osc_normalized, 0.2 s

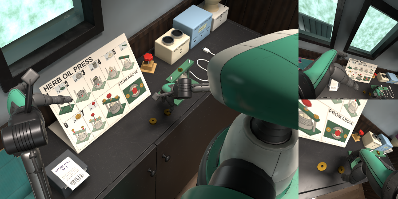R 375 -419 61, 0 0 -100, 71 -71 0, 46, tips 15 17 125, 24 77 126, 6 77 125, -10 40 66, -22 39 59. L 495 65 545, 1 -84 -55, -100 -5 6, 96, tips 15 12 123, 21 -106 124, 4 -106 125, -13 -107 122, -28 -104 102. Base. Camera 33 458 1150, 29 -60 -75, -90 -44 0

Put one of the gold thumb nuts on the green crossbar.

[0.000, 0.001, -0.102, 0.013, 0.006, -0.014, 0.05, 0.000, 0.000, 0.000, 0.000, 0.000, 0.000, 0.000, 0.000, 0.000, 0.000, 0.000, 0.000, 0.000, 0.000, 0.000, 0.000, 0.000, 0.000, 0.000, 0.000, 0.000, -1.00, 0.000, 0.000, 0.000, 0.000, 0.000, 0.000, 0.000, 0.000, 0.000, 0.000, 0.000, 0.000, 0.000, 0.000, 0.000, 0.000, 0.000, 0.000]
